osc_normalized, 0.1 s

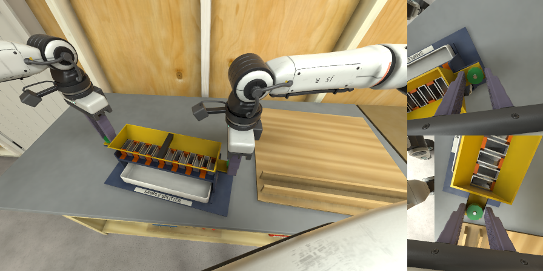R 356 -172 143, -1 -2 -100, 92 -39 0, 39. L 564 164 144, 0 0 -100, 76 66 0, 38. Base. Head -17 48. Camera 145 -23 539, 63 -20 -75, -30 -96 0

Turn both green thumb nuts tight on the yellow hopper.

[0.001, 0.002, 0.002, 0.000, 0.003, 0.306, 0.40, 0.000, 0.000, 0.000, 0.002, -0.001, 0.320, 0.40, 0.000, 0.000, 0.000, 0.000, 0.000]
